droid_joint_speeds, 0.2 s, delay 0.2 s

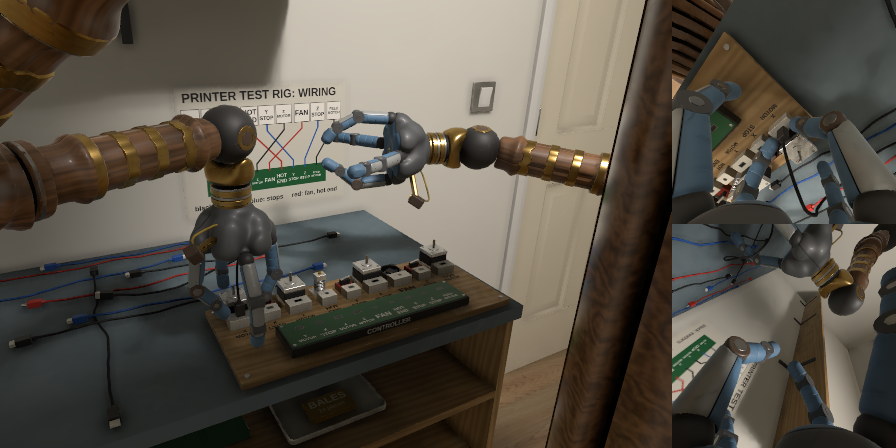R joints 85 38 -112 115 116 -34 -79, 584 -8 253, 33 94 0, 0 0 100, 24, tips 0 -22 179, 146 0 158, 0 22 179, -143 0 160. L joints 65 56 -112 121 49 -91 -28, 496 206 35, 2 0 -100, 1 100 0, 29, tips 0 24 179, 90 0 180, 0 -25 179, -95 0 180. Torso joints 484. Base. Camera -176 386 451, 82 -44 -37, -47 -88 1

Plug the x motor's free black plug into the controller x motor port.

[0.00, 0.00, 0.00, 0.00, 0.00, 0.00, 0.00, 0.88, 0.000, 0.000, 0.000, 0.000, 0.000, 0.000, 0.000, 0.000, 0.000, 0.000, 0.000, 0.000, -0.03, 0.08, 0.19, 0.18, 0.17, -0.18, 0.07, 0.85, 0.000, 0.000, 0.000, 0.000, 0.000, 0.000, 0.000, 0.000, 0.000, 0.016, 0.000, -0.005, 0.000, 0.000, 0.000, 0.00]
